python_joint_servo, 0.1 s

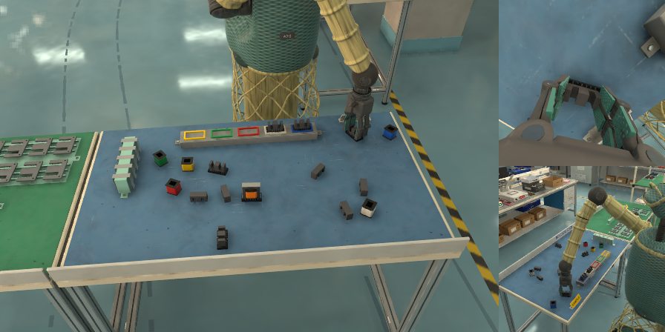R joints 132 -16 37 109 -39 -29 141, 558 184 33, 0 0 -100, -93 -36 0, 54. Torso joints 614. Base. Camera 1687 -350 1027, -71 8 -70, 15 99 -4
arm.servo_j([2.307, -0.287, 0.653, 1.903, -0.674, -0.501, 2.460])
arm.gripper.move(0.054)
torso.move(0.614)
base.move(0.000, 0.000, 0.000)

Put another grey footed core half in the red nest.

arm.servo_j([2.314, -0.295, 0.649, 1.906, -0.675, -0.492, 2.466])
arm.gripper.move(0.045)
